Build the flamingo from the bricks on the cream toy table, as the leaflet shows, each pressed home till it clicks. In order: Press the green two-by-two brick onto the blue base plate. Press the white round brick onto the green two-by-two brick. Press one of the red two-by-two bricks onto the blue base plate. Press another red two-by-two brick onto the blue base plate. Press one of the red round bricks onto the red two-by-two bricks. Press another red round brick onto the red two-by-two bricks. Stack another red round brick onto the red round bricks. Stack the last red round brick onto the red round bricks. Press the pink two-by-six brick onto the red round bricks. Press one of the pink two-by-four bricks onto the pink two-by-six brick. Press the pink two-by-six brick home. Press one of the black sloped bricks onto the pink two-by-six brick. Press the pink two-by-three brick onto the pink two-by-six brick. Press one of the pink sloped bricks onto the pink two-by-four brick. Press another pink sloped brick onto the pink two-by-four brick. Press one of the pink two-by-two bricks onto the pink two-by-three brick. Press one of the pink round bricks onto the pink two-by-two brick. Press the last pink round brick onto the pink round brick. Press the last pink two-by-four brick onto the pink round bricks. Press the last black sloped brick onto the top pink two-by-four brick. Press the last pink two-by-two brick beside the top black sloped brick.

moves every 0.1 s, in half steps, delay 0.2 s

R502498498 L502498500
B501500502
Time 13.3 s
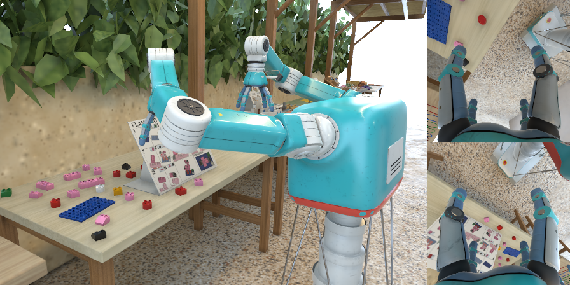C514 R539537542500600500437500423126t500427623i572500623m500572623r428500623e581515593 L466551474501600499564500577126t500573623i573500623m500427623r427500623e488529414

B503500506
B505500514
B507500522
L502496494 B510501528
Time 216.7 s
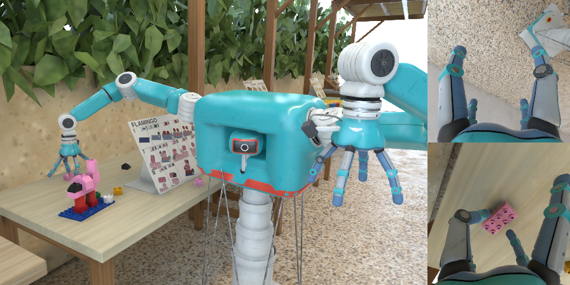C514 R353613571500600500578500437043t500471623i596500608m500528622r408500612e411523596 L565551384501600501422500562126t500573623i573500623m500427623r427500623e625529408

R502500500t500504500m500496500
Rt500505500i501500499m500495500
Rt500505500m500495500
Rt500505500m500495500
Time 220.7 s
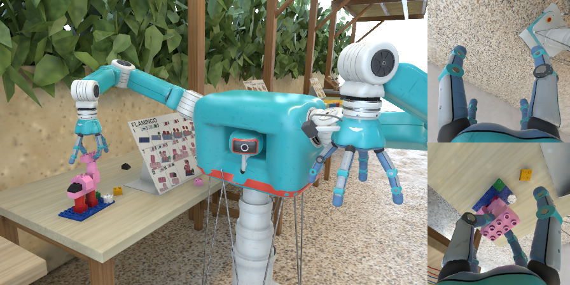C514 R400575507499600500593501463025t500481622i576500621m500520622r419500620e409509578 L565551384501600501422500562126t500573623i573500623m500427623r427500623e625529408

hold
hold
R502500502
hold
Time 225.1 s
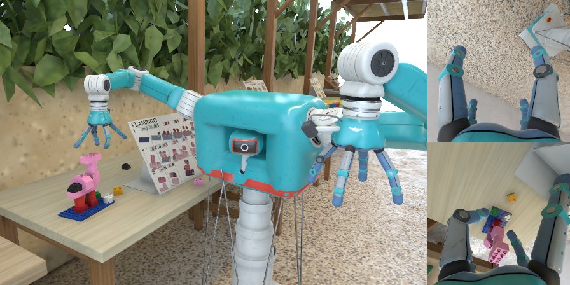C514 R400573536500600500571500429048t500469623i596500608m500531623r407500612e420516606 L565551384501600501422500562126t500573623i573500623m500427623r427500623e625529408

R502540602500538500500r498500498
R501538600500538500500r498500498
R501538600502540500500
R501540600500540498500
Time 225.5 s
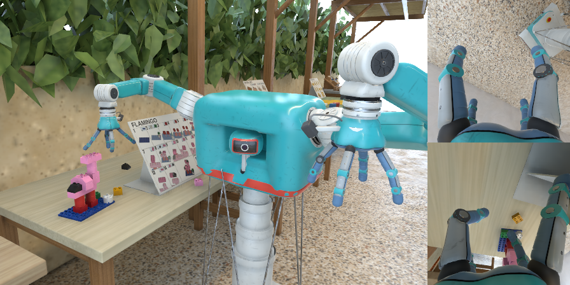C514 R400582559500600500547500412049t500469623i596500609m500531623r409500613e434525623 L565551385501600501422500562126t500573623i573500623m500427623r427500623e625529408

R501540600500538498500r496500497e570500534
R501540600500538500500e561476521
R501540596500538500500e551454509
R501540592502536500500r497500497e532446498
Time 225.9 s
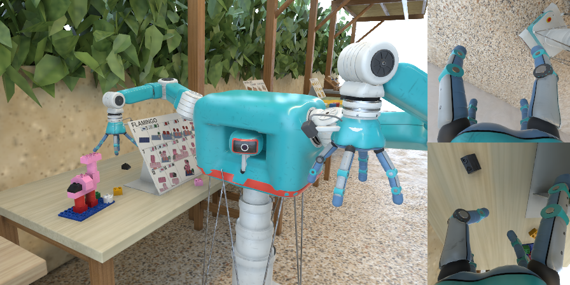C514 R400591581501600500518499402049t500469623i596500609m500531623r410500614e450527633 L565551385501600501422500562126t500573623i573500623m500427623r427500623e625529408

R500542582502532502500r497500497e516448491
R500542564500528502500r497500497e499458486
R501538548500524500500e485468483
R499522526e487482489
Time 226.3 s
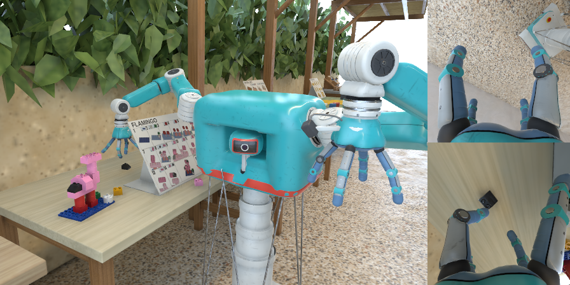C514 R400601601501600500491500400049t500469623i596500609m500531623r407500611e457517633 L565551385501600501422500562126t500573623i573500623m500427623r427500623e625529408

R500506508500504500500
hold
hold
R500498500
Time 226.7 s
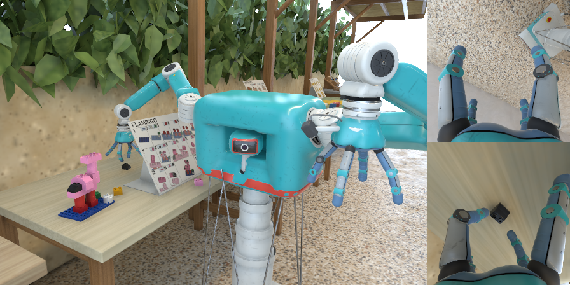C514 R400606607501600500480500402049t500469623i596500609m500531623r407500611e456512631 L565551385501600501422500562126t500573623i573500623m500427623r427500623e625529408

hold
hold
R498498500
hold
R500498500
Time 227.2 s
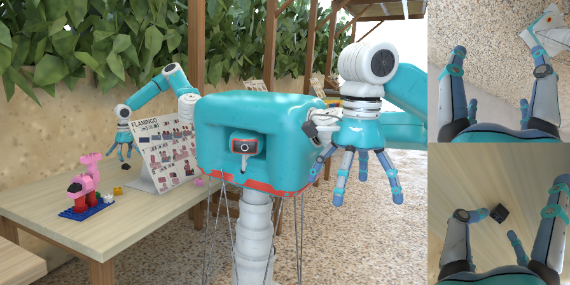C514 R400606607501600500480500402049t500469623i596500609m500531623r407500611e455513631 L565551385501600501422500562126t500573623i573500623m500427623r427500623e625529408

hold
hold
R504510498500500502500e490492493
R506524498502500502500t500504500m500497500r497500497e479484485
R504532498t500503499m500496499r497500498e469486482
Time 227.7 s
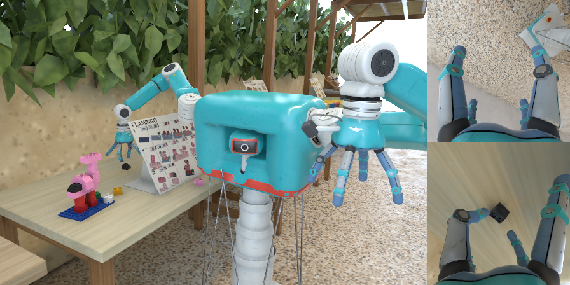C514 R400606607501600500480500402049t500469623i596500609m500531623r407500611e455513631 L565551385501600501422500562126t500573623i573500623m500427623r427500623e625529408

R502532500t500502500m500498500e467490482
R500524502t500504500m500496500e475496487
R500516500m500497501
Rt500504501m500496501r499500499
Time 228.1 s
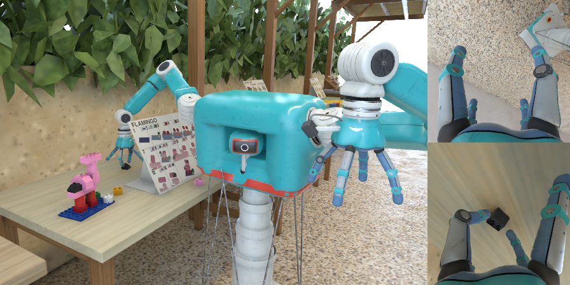C514 R401613606500600500480500402043t500472622i596500609m500528622r405500610e449510627 L565551384501600501422500562126t500573623i573500623m500427623r427500623e625529408

Rt500504500m500496500
Rt500505500m500495500
Rt500505500m500495500
Rt500505500m500495500
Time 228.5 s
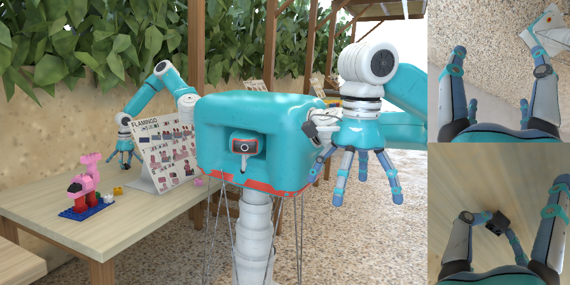C514 R401615606500600500480500402035t500477623i596500609m500525623r404500609e447510627 L565551384501600501422500562126t500573623i573500623m500427623r427500623e625529408

Rt500502499m500497499
R500496500t500505497i499500501m500491496r502500502
R500476500t500509495i496500504m500486493r505500504
R500454496498498500500t500510495i493500505m500485493
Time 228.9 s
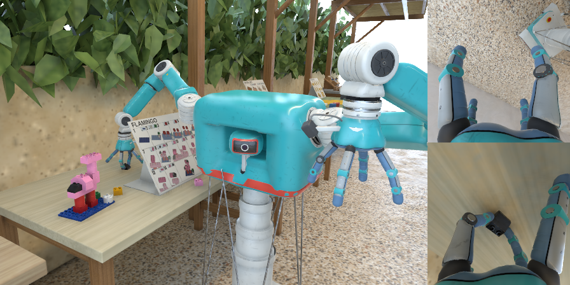C514 R401615606500600500480500402029t500480623i596500609m500522624r404500609e448510627 L565551385501600501422500562126t500573623i573500623m500427623r427500623e625529408

R501440478498486500500i494500505r505500504
R500434456500474500500t500510496i495500504r505500504
R500436436500466500500i494500504r505500504
R502442422500464500500r506500504
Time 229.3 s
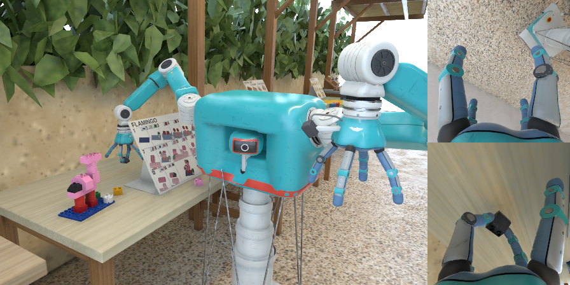C514 R401605603500600500487500401027t500481622i590500614m500521623r409500613e452508628 L565551385501600501422500562126t500573623i573500623m500427623r427500623e625529408

R501446412500462500500r506500504
R501450406500460500500i495500503r505500503e470512494
R501452404498460500500i494500503r505500503
R501454404498462500500
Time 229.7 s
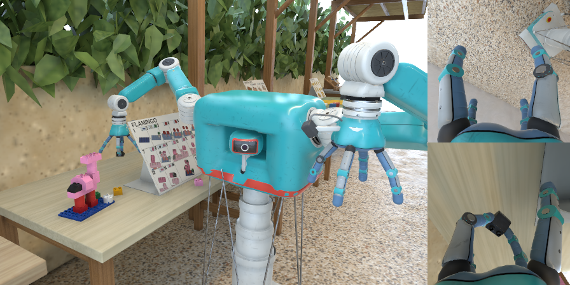C514 R401593585500600500516500401027t500481623i584500618m500521623r416500618e452507627 L565551385501600501422500562126t500573623i573500623m500427623r427500623e625529408

R501456402500462500500
R501458402500460500500i496500502r502500501
R501458402500460498500
R501456402500462498500
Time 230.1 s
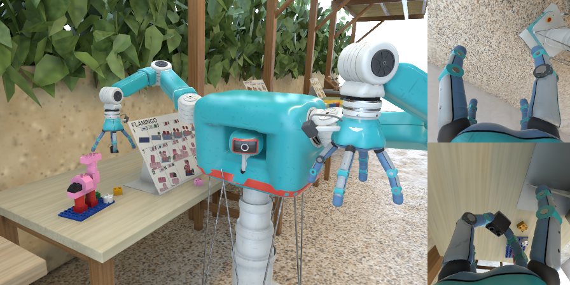C514 R401583563499600500544500410027t500481623i578500621m500521623r420500620e441510623 L565551384501600501422500562126t500573623i573500623m500427623r427500623e625529408

R503456402500462500500
R503458404498460500500r502500501
R501460404498460500500
R501460404500462500500
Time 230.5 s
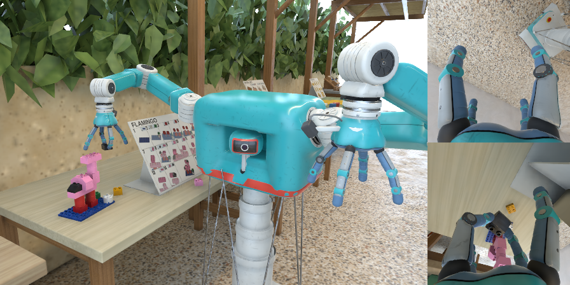C514 R402574541500600500569500428027t500481623i576500622m500521623r421500620e426514612 L565551384501600501422500562126t500573623i573500623m500427623r427500623e625529408

R501464408500464500500
R501472414500468500500
R502486428498472500500e468508428
R501498444498476500500e481502449
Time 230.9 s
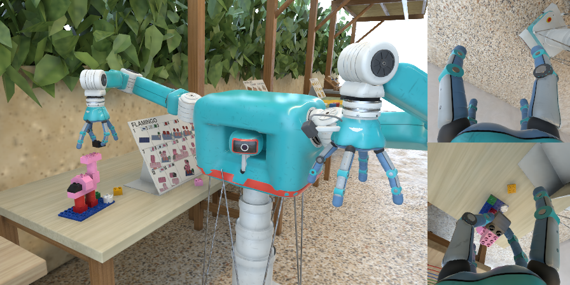C514 R402566520501600500587500450027t500481623i576500622m500521623r422500621e412518595 L565551384501600501422500562126t500573623i573500623m500427623r427500623e625529408

R500502470e490502470
R502500492500496502500
R502498502
hold
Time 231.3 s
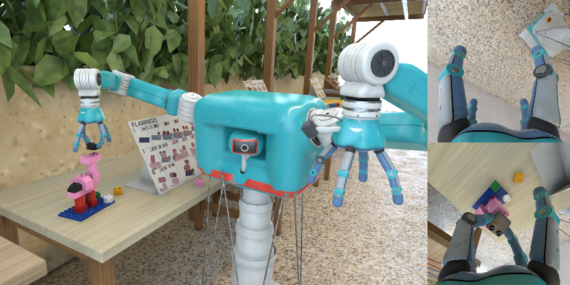C514 R402566510501600500593499462027t500481623i576500622m500521623r422500621e407519583 L565551384501600501422500562126t500573623i573500623m500427623r427500623e625530408

hold
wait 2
R500496504
hold
hold
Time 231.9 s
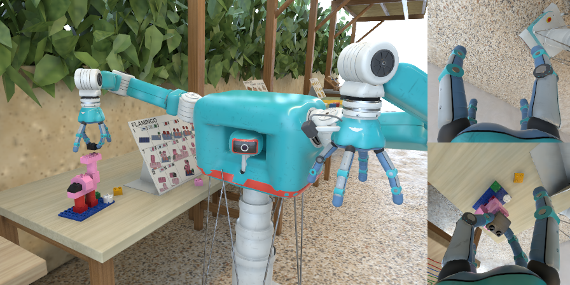C514 R402566510500600500593500463027t500481623i576500622m500521623r422500621e407519583 L565551384501600501422500562126t500573623i573500623m500427623r427500623e625530408

hold
R500504502496500502500t500516491i502500499m500477487r499500499
R500510502494498502500t500524485m500466478
R500512502496498502500t500525484i501500499m500466476r501500500
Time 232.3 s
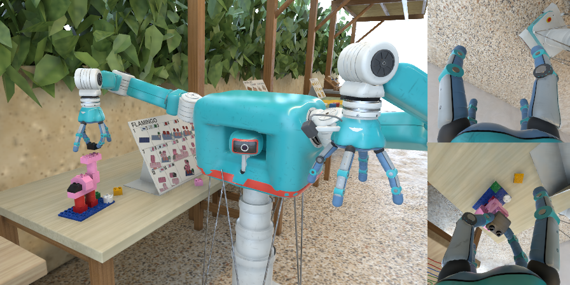C514 R402566510500600499593500463027t500481623i576500622m500521623r422500621e407519583 L565551384501600501422500562126t500573623i573500623m500427623r427500623e625530408

R500514502r502500501
R500512502i499500500
R500508502t500524485m500466476
hold
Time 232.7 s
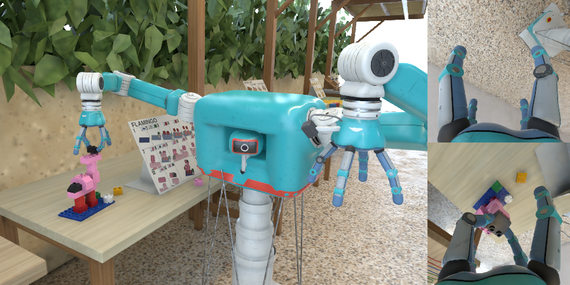C514 R402570511498600497593500464025t500482622i576500621m500520622r423500621e408520585 L565551384501600501422500562126t500573623i573500623m500427623r427500623e625530408

hold
R502500500
R502498498
hold
R502500500
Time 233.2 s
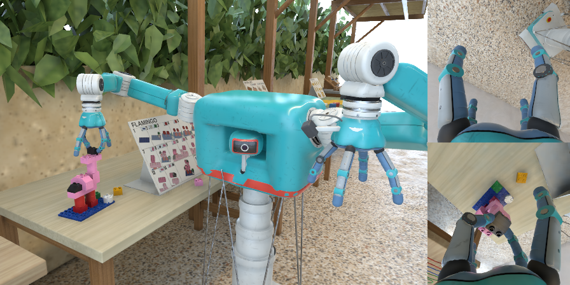C514 R402570511498600497593500464025t500482622i576500621m500520622r424500622e408520585 L565551384501600501422500562126t500573623i573500623m500427623r427500623e625530408

hold
hold
hold
R500504500
R500508500
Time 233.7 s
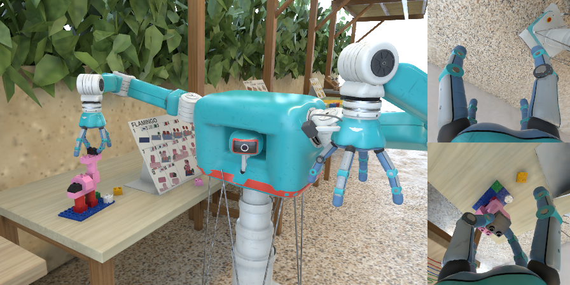C514 R402570510498600497593500464025t500482622i576500621m500520622r424500622e408520585 L565551384501600501422500562126t500573623i573500623m500427623r427500623e625530408

R500510500
R500510500
R500510500
R500512500
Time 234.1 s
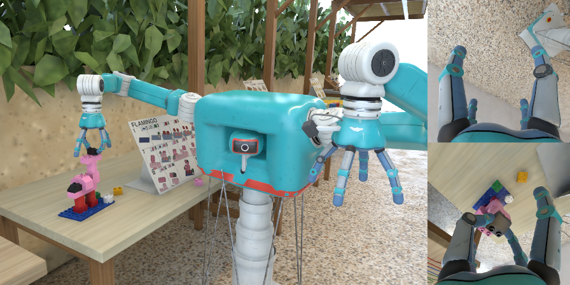C514 R402571510498600497593500464025t500482622i576500621m500520622r424500622e407520585 L566551385501600501422500562126t500573623i573500623m500427623r427500623e625529408

hold
R500510500
hold
R500512500
